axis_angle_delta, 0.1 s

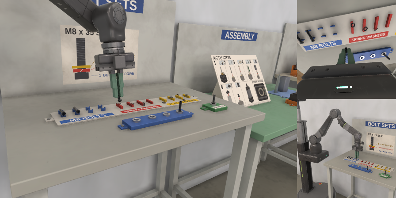R 653 -61 933, 3 -15 -99, 97 -25 6, 6. Base. Camera 258 -590 1116, 68 68 -29, 72 -70 6

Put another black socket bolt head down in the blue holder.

position: 2.0 -2.4 0.1; rotation: 0.96 -0.28 -0.05 9.5; gripper: 0.0
base: 0.0 0.0 0.0
